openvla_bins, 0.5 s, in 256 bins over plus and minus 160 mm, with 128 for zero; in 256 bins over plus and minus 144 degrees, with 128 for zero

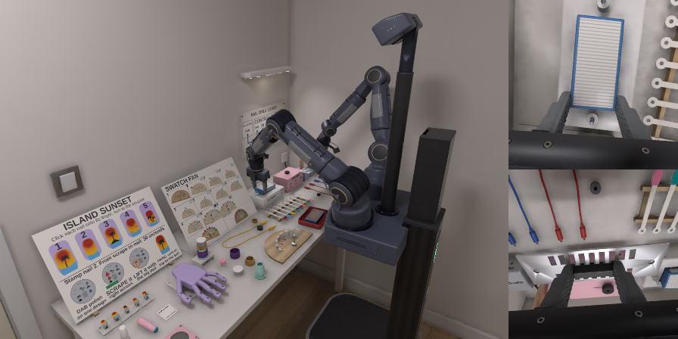R 312 -28 1722, -25 79 56, -61 32 -73, 49. L 29 95 1641, 11 80 59, 80 29 -53, 55. Base. Camera 1595, -3 -93 -37

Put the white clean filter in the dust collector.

128 128 128 128 128 128 90 129 134 131 128 129 125 108 128 128 128
